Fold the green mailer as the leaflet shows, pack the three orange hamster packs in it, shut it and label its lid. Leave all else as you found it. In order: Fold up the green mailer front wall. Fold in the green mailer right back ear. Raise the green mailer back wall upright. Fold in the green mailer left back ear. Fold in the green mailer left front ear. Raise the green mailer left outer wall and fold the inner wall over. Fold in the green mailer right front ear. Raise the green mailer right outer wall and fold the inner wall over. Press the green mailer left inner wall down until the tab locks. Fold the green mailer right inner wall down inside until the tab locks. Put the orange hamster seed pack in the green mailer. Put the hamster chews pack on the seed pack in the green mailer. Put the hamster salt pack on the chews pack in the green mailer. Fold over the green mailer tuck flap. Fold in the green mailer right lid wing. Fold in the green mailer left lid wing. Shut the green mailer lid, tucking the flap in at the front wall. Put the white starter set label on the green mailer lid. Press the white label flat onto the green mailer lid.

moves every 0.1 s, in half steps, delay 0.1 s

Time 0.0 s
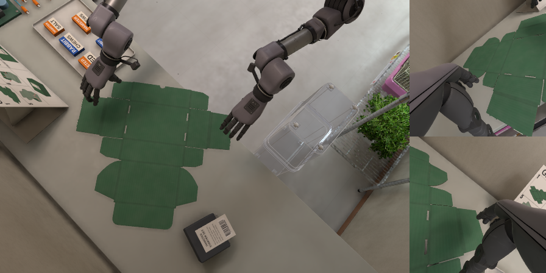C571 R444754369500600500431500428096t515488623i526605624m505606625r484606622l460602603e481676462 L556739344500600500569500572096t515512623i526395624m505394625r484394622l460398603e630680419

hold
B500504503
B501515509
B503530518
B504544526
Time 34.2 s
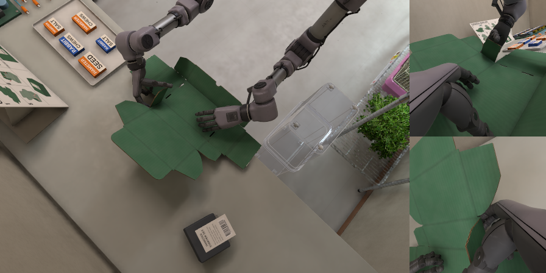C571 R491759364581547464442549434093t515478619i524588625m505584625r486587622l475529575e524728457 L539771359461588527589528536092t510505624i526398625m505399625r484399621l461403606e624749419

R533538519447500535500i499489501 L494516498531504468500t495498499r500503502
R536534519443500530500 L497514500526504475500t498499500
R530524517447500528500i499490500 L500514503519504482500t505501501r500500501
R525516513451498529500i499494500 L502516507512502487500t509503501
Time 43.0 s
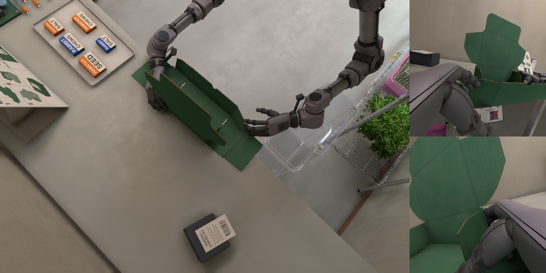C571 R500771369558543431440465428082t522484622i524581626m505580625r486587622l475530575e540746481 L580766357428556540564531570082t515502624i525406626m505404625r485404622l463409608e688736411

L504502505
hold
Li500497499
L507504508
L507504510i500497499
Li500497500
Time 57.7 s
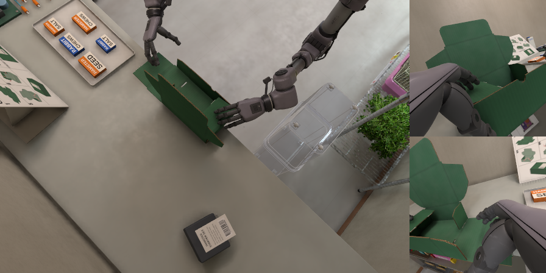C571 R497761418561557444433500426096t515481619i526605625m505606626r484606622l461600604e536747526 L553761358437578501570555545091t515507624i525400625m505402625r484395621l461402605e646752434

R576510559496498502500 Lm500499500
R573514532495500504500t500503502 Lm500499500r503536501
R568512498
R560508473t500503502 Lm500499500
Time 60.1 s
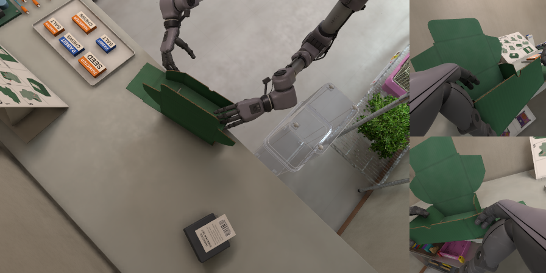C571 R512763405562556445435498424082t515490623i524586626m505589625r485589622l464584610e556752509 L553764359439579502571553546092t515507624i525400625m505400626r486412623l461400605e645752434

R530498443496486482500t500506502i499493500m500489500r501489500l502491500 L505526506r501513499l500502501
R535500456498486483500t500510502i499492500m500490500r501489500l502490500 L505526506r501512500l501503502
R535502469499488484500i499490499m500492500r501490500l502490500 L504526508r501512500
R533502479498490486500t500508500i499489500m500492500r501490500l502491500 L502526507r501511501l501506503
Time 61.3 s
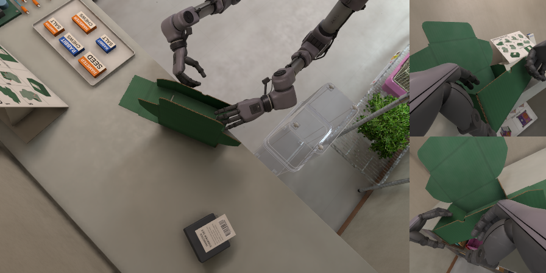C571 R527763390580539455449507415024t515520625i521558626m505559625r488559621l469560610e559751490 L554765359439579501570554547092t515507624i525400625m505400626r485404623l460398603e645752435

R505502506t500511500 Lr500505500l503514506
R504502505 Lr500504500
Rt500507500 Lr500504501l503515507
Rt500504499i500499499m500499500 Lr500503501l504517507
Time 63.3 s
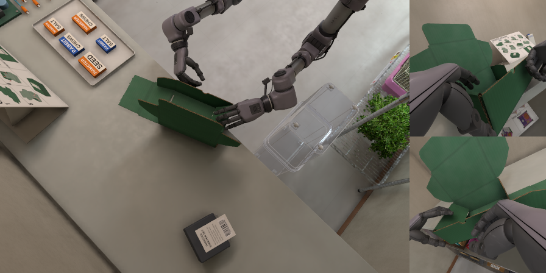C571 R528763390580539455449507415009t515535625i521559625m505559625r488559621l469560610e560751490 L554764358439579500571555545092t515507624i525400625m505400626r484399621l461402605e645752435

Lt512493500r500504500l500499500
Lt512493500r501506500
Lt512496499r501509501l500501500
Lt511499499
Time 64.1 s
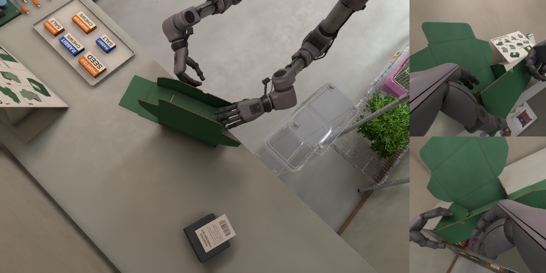C571 R528763390580539455449507415009t515535625i521559625m505559625r488559621l469560610e560751490 L554765359439579501570554546085t538500623i525400625m505400626r484397620l460397603e645752435

hold
Lr501509502
hold
Ll501502501
Lt500498500r501508502l500500501
Lt499482500r500503502l500499500
Lt498480500r501509502
hold
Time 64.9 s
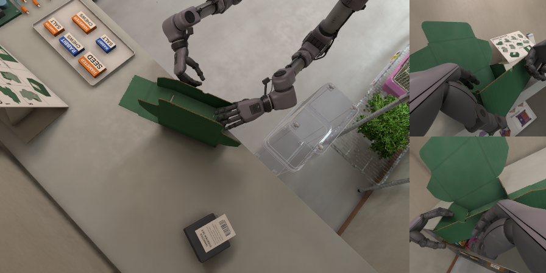C571 R528763390580539455449507415009t515535625i521559625m505559625r488559621l469560610e560751490 L554765359439579502571553547080t538495623i525400625m505400626r484395620l459394601e645752435

Lr501512502
Lt500498500r501511502l500502501
Lt500497500r501510502
Lt500496500
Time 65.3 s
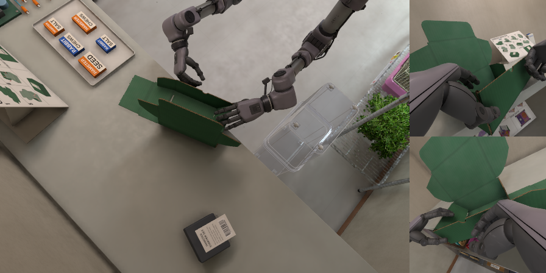C571 R528763390580539455449507415009t515535625i521559625m505559625r488559621l469560610e560751490 L554765359439579502571553547066t537481623i525400625m505400626r484395620l459393600e645752435

Lt500495500l500502501
Lt500494500l500502501
Ll500502501
Lt500495500l500502501
hold
Lt499498500
Lt498487499l500501501
Lt497486499l500501500
Lt496488499
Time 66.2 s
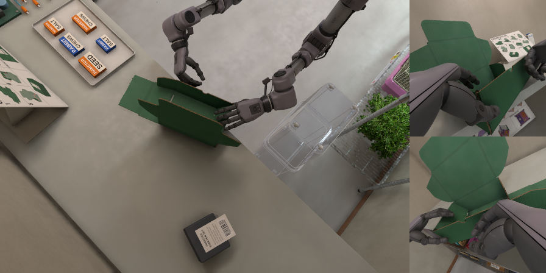C571 R528763390580539455449507415009t515535625i521559625m505559625r488559621l469560610e560751490 L554766360439579503571553547063t537478624i525400625m505400626r484394620l459392599e646752435

Lt497494500
Lt497495500
Lt498495500l500501501
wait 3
R486500509499498504500t500498500i500502500m500502500r500502500l500502500
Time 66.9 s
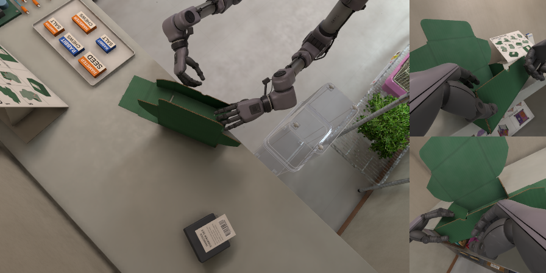C571 R528763390580539455449508415009t515535625i521559625m505559625r488559621l469560610e560751490 L554766360439580503571552547059t535474625i525400625m505400626r484394620l459391598e645752435

R470500520500498510500t500495500i501505500m500505500r500505500l499505500
R455498527502498514500t500491500i501508500m500508500r499508500l499506500
R449500529502498517500t500490500i501510500m500510500r499510500l499507500
R443500530501498518500t500489500i501511500m500511500r499511500l498508500
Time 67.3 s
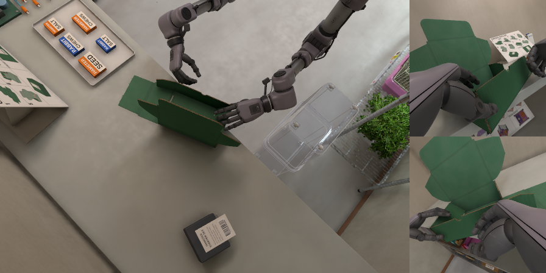C571 R522763394578545456449505414018t515530625i522563625m505564625r488564621l468565610e555751493 L554766360439580503571552547059t535474625i525400625m505400626r484394620l459391598e645752434

R444500528501496516500t500489500i501511500m500511500r499511500l498510500
R443500527502494514500t500489500i501511500m500511500r499511500l497512500
R443502527504494515500t500488500i501511500m500511500r499511500l498510500
R440500527505494514500t500490500i501509500m500509500r499509500l498507500
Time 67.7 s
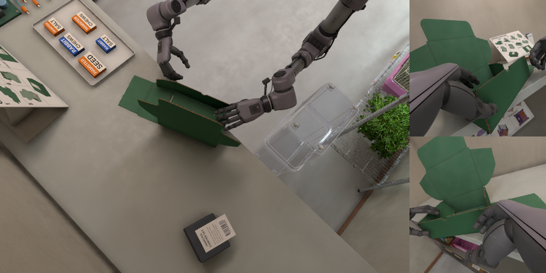C571 R510764400573555459452500413046t515517625i523578625m505578625r486578621l466577610e542751500 L554766360439580503571552547059t535474625i525400625m505400626r484394620l459391598e645752434

R442500524504492511500
R441500523503490510500l499504500
R442500521503488510500
R446500509506490509500
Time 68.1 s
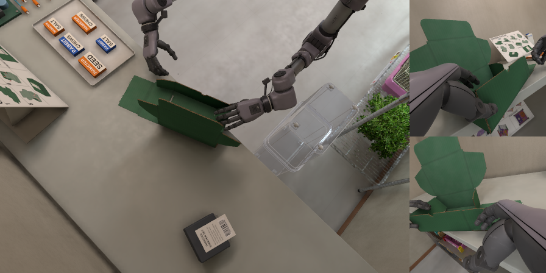C571 R497764406570562465457498410064t515507625i524586625m505586625r486587621l464585610e529747503 L554766360440580503571552547059t535474625i525400625m505400626r484394620l459391598e645752434

R450502493506492509500
R466502475503496510500
R484502468504500508500
R495500479
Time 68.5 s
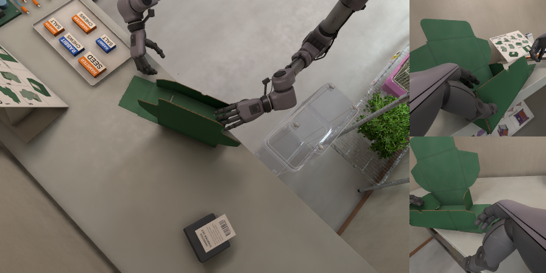C571 R486765405568568471463498407065t515507625i524586625m505587625r486587621l464587610e520743498 L554766360440580503571552547059t535474625i525400625m505400626r484394620l459391598e645752434

R499500494500500503500
hold
hold
R506500492
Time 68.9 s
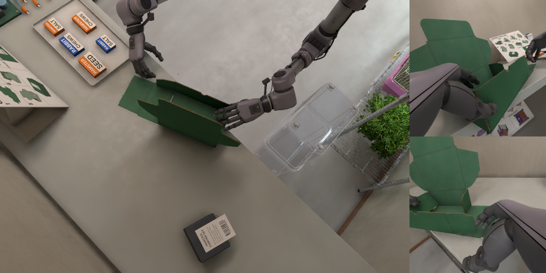C571 R486765402566570472463498407065t515507625i524586625m505587625r486587621l464587610e520743494 L554766360440580503571552547058t535474625i525400625m505400626r484394620l459391598e645752434

R509500484
R505500479
R501500476
R501498468
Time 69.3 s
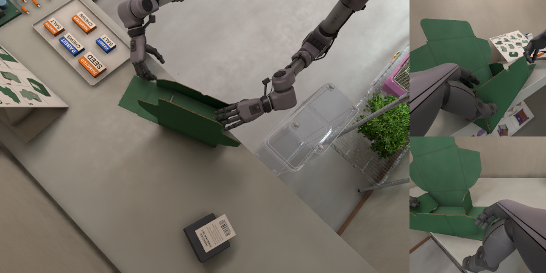C571 R487765399566570472463498407065t515507625i524586625m505587625r486587621l464587610e522743491 L554766360440580503571552547058t535473625i525400625m505400626r484394620l459391598e645752434

R503498462
R510500453
R517500450i500501500
R527500453498500496500
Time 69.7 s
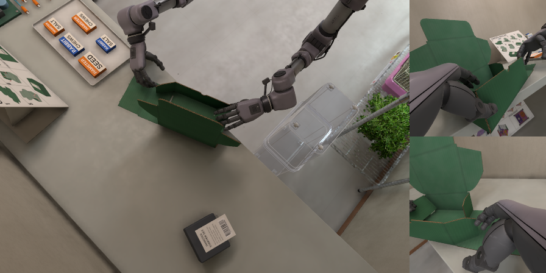C571 R488765391566569472463498407064t515507625i524586625m505587625r486587621l464587610e523741483 L554766360440580503571552547058t535473625i525400625m505400626r484394620l459391598e645752434

R537500457498500493500
R544502468497500490500i500502500
R544502478496500489500
R528502489496500492500
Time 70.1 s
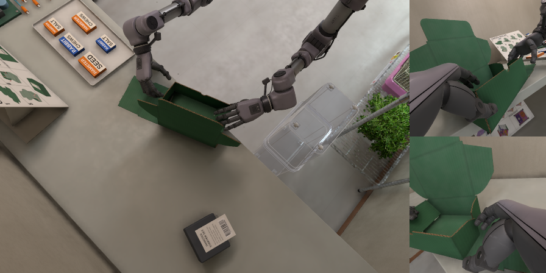C571 R495764382569566471463498407065t515507625i524587625m505587625r486587621l464587610e528741475 L554766360440580503571552547058t535473625i525400625m505400626r484394620l459391598e645752434

hold
hold
hold
Ri500499500
R504498498500494490500t500503500i500496500m500497500r500496500l500498500
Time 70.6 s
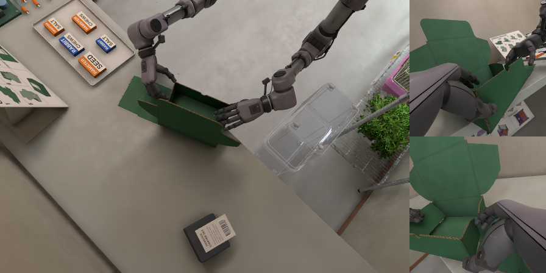C571 R499764380572563470463498407065t515507625i524588625m505587625r486587621l464587610e530741475 L554766360440580503571552547058t535473625i525400625m505400626r484394620l459390598e645752434

R512494494499480472500t500506500i499493500m500493500r501493500l501495500
R519492492497476468500t500509500i499490500m500490500r501490500l502492499
R524494491499484477500t500511500i499489500m500489500r501489500l502491499
R533500492502490487500t500510500i499489500m500489500r501489500l502491500
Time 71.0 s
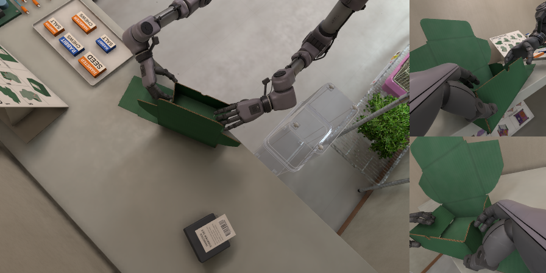C571 R502763379584550478473502404053t515512625i524581625m505580625r486580621l465581610e524738472 L554766360440580503571552547058t535473625i525400625m505400626r484394620l459390598e645752434

R536502492503492490500t500510500i499488500m500489500r501489500l502491500
R532502494503492490500t500510500m500489500r501490500l502490500
R530502497502494491500t500497500i500503500m500489500r501490500l502490500
R524500501502496494500t501504498i500499499m500501499r500497500l501495500
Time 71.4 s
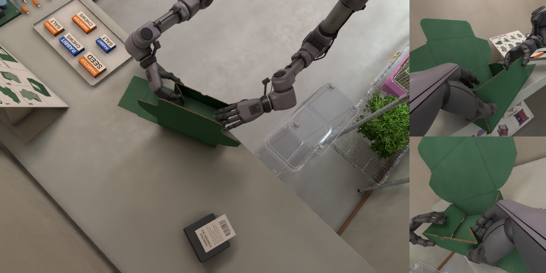C571 R509763378589542485480506402029t515523625i522567625m505566625r488566621l467568609e525736468 L554766360440580504571552547058t535473625i525400625m505400626r484394620l459390597e645752434

R522502501501496496500t501510497i500494499m500502499 L503514502
R518502503t501506498i500495499m500504499
R514504505501500498500t500504500i500496500m500499500r500499500l500499500
R511502506t500503500i500497500r500498500l500498500
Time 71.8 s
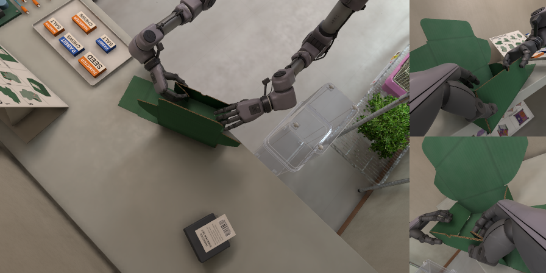C571 R513763378591539487483507402021t515529623i522565625m505565625r488563621l469563609e528737468 L554766360440580504571552547058t535473625i525400625m505400626r484394620l459390597e645752434

R508502506t500502500i500498500r500498500
R505502506t500503500i500497500m500498500r500497500l501497500
R504502505m500498500
R504502505t500504500i500497500m500497500r500498500
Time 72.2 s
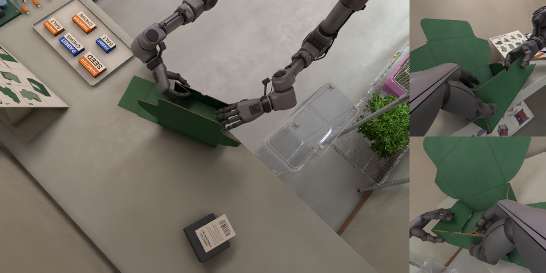C571 R515763379591539487483508402016t516532623i522563625m505563625r488560621l469561609e529739469 L554766360440580504571552547058t535473625i525400625m505400626r484394620l459390597e645752434

R506500509500504500500t500505499i500496499m500497500r500498500l500498500 L504514501505504496500
R510502513500508500500t500506498i500494498m500496499r500497500l501497500 L506514499505510496500
R517502520500514500500t500506498i499493498m500496499r500497500 L507514500507514498500
R521502525500518500500t501506498 L508514499507518498500
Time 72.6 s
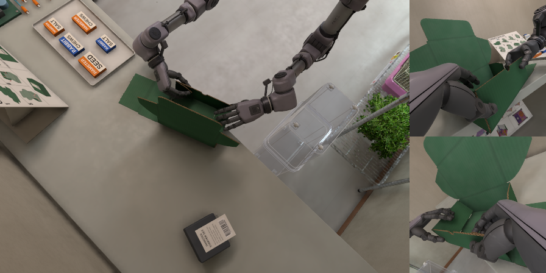C571 R516763380591539484480507402009t516536622i522561625m505560625r488557622l470558609e532741472 L554766359440580505573552544058t535473625i525400625m505400626r484394620l459390597e647752432

R527502530500520500500t501507498r500498499 L508514499505522496500
R529502531501522498500t501509497i499493498m500497499r500498499l500499500 L507514498505524496500
R531502533501524498500t501511497i499492498m500496499 L507514498505524496500
R529502529500524500500t501512496 L507514498505522496500
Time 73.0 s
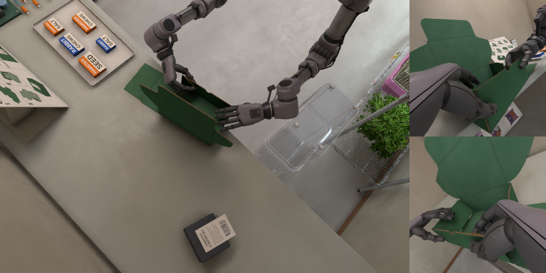C571 R521763385587539471465508407008t516536622i522560625m505559625r488556621l470556609e543748482 L555766359441580515579552533058t535473625i525400625m505400626r484394620l459390597e652751422

R525502523500520500500t501513496i499491497m500495499l500499500 L506514499506520495500
R520502520500514500500t501515495i499489497m500494498 L503512500506516495500
R514500515500510500500t502516494i499489496l500498500 L502512501505510496500
Ri499488496 L503514502505506496500
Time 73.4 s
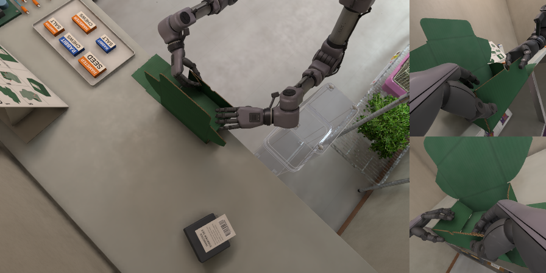C571 R526763390581540457451507413007t516537623i522559625m505559625r488556621l470555609e556751489 L556766358445580523583552520058t535473625i525400625m505400626r484394620l459390597e653749413

R502502504501502498500t501513496i499490497
Rt501511496i499491497m500495498
Rt501509497i499492497r500499500
R500502503500498500500t501507498i499493498m500496499
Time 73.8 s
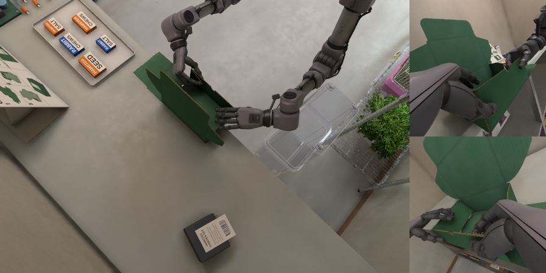C571 R527763390580539455448508415007t516537623i522559625m505558625r488556621l471554609e559751490 L556766358445580525584552518058t535473625i525400625m505400626r484394620l459390597e653749412

Rt500506498i500494498
Rm500497499
Rt500505499i500495499 Lt506508498l500501501
Ll500501500
L502512504t506507498
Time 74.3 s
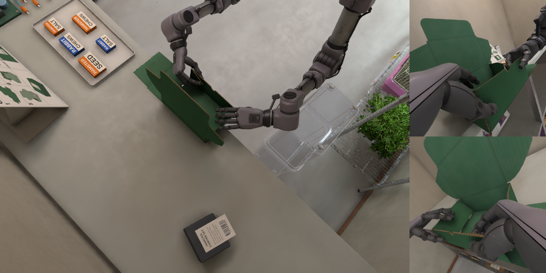C571 R527763390580539455449507414008t516536623i522559625m505558626r488556622l471554609e559751490 L556766358445580525584552518059t536474625i525400625m505400626r484394620l459390597e653749412

Rt500505498i500497498m500498499 Lt499503499r501509502
Rt500504499i500498499 Lt496501500
Rt500503499 Lr501508502
Rt500506498i500497499 Lt497500501
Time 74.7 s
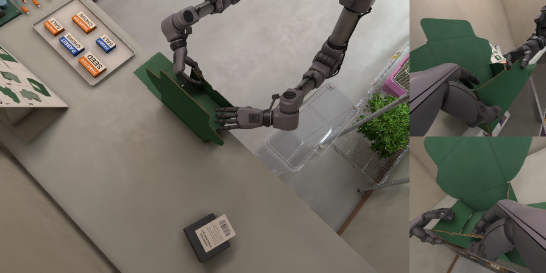C571 R527763390581539455449508414009t515534624i521558625m505558625r488556622l471554609e559751490 L556766358445580525583552518066t538481623i525400625m505400626r484394620l459390597e653749412

Ll500500499
Rt500507498i500496499l500499500
R499500502t500508497m500497499
Rt500509497
Ll500501500
L503512502
Rt500504499i500498500m500499500 Ll500501500
R502500501500502500500t501500500i500499500m500500499 Ll500501500
